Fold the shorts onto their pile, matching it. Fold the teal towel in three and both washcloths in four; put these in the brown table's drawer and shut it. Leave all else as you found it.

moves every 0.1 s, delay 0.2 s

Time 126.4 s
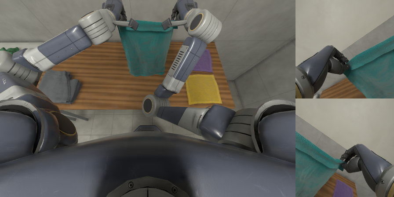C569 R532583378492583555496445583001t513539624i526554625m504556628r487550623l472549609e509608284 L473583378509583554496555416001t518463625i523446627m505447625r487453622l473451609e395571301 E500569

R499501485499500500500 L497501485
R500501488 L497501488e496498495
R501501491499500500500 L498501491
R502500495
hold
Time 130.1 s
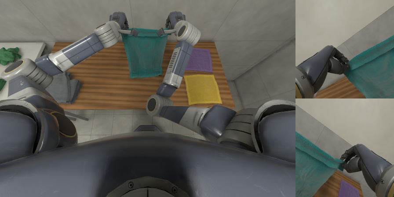C569 R531605397492585552496447585001t513539624i526554625m504556627r487550623l472549609e514611284 L470605397508585552495553415002t518463625i523446627m505447625r487453622l473451609e399580302 E500569

R503512517 L500512517
R503512517 L500512517
R502512516 L500512517
R502512516 L499512517
R502512517 L499512517e511500508
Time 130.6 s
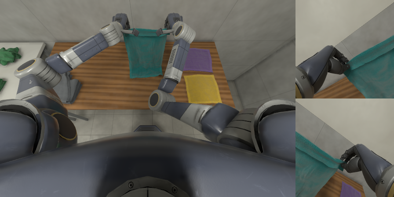C569 R531612407492585552496447585001t513539624i526554625m504556627r487550623l472549609e516610289 L471612407509585552495553415002t518463625i523446627m505447625r487453622l473451609e404583305 E500569

R502512517 L500512517
R502512517 L499512517
R502511517 L500512517
R503511516 L500512517
R503512516 L499513516
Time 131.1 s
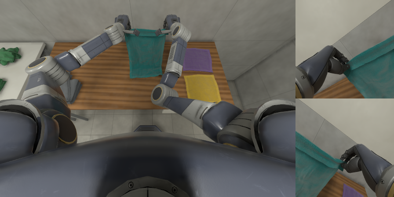C569 R531619417492585552496447585001t513539624i526554625m504556627r487550623l472549609e519607294 L470619416508585552495553415002t518463625i523446627m505447625r487453622l473451609e410584309 E500569

R502510515 L499511515
R502509513 L499509513
R502506510 L499507510
R502504506 L499505506
R502501502 L499502502
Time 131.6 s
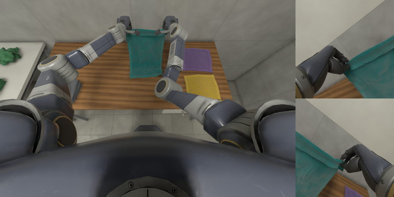C569 R531626425492585552496447585001t513539624i526554625m504556627r487550623l472549609e523604300 L470626425509585552495553415002t518463625i523446627m505447625r487453622l473451609e417586312 E500569

R502499500 L499500500
hold
hold
hold
hold
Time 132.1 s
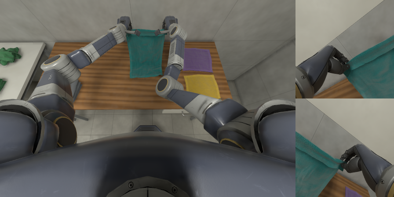C569 R531627426492585553496447585001t513539624i526554625m504556627r487550623l472549609e524603301 L471627426509585553495553415002t518463625i523446627m505447625r487453622l473451609e419586313 E500569

hold
hold
hold
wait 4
R501504498500499499500 L498501495500499500500e500498501
R499511496499498499500 L498504490499498501500e497501498
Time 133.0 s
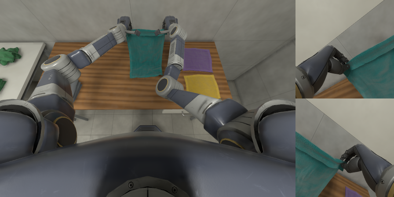C569 R531627426492585553496447585001t513539624i526554625m504556627r487550623l472549609e524603301 L471627426509585553495553415002t518463625i523446627m505447625r487453622l473451609e419586313 E500569

R498517494498497500500e504503500 L497507485498497501500e496507495
R498520493498497500500e505504499 L496510482498496500500e495510493
R498520492499497500500e507506497 L497511482499496500500
R499520490499497500500 L499512482498497500500
R500519489498498500500 L500513482498498500500
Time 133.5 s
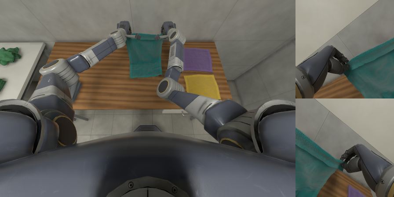C569 R529635424490586550491449586001t513539624i526554625m504556627r487550623l472549609e525605300 L469631420506586551500551414002t518463625i523446627m505447625r487453622l473451609e417589310 E500569

R501517488498499500500 L500514482498499500500
R501516487498500500500 L500514482498500500500
R501516485498500500500 L499515482498500501500
R502514484 L500516482498500501500t501465483
R502514483498500500500 L500516482498500500500e497507492
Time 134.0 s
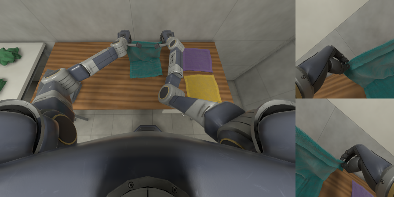C569 R528645418489588547489452587001t513539624i526554625m504556627r487550623l472549609e527611296 L469639410505588548502548412002t518463625i523446627m505447625r487453622l473451609e414596305 E500569

R501514483 L500516483498500500500
R501514482498500500500 L500516483498500500500
R502514482498500500500 L500517483498500500500
R502514483498500499500 L500517483498500500500
R501514483498500499500 L500517483498500500500
